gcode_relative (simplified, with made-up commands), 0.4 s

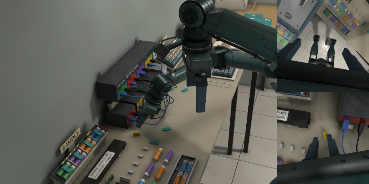R 598 -330 72, 50 -3 -87, -7 -100 0, 24. L 455 102 465, 0 0 -100, 0 -100 0, 110. Base. Camera 602 806 915, -1 -85 -52, -100 6 -7

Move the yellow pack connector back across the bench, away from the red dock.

T1 G91 G1 X1.8 Y-0.9 Z-8.0 A0.2 B-0.1 C0.5 S23.7
